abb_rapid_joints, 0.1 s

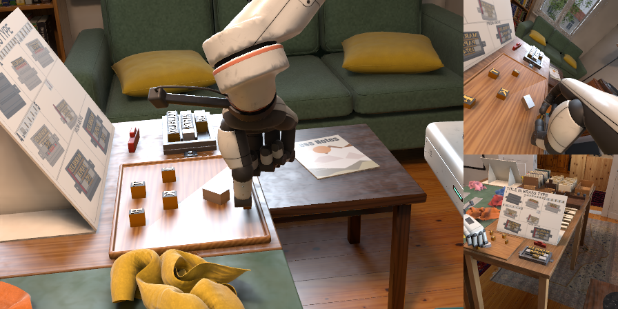R joints -31 25 106 -57 89 114, 519 137 23, 0 0 -100, -7 -100 0, 5, tips 25 47 154, 25 85 156, 9 62 99, -14 57 88, -30 56 80. Torso joints 430. Camera 503 997 474, 4 -91 -40, -100 -2 -5
MoveAbsJ [-31.2,25.3,105.6,-56.9,89.4,114.1], vmax, fine, tool0;
g_MoveTo 5.1;
Set_thumb [24.6,46.9,154.5];
Set_index [25.4,84.8,156.4];
Set_middle [9.2,62.0,98.9];
Set_ring [-13.7,57.3,88.4];
Set_little [-29.8,56.3,80.0];
Set_torso [430.5];

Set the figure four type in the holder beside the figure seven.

MoveAbsJ [-30.9,23.0,105.5,-57.8,91.0,111.3], vmax, fine, tool0;
g_MoveTo 0.0;
Set_thumb [25.5,54.9,151.3];
Set_index [26.5,77.8,153.4];
Set_middle [9.2,62.0,94.9];
Set_ring [-13.7,57.8,84.3];
Set_little [-29.3,57.1,76.9];
